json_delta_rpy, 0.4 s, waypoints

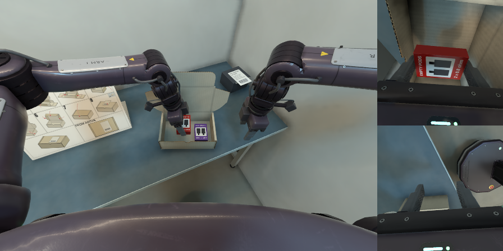R 430 -216 935, 0 1 -100, -100 0 0, 60. L 486 21 892, -1 -25 -97, 100 0 -1, 84. Base. Head 0 56. Camera 128 -2 1418, 55 0 -83, 0 -100 0

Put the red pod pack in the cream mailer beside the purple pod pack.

{"right": {"position": {"x": -0.6, "y": 1.6, "z": 0.6}, "rotation": {"roll": -0.1, "pitch": 0.0, "yaw": 0.0}}, "left": {"position": {"x": 0.5, "y": -5.5, "z": -66.3}, "rotation": {"roll": -0.2, "pitch": -0.5, "yaw": -0.1}, "grip": 0.71}}
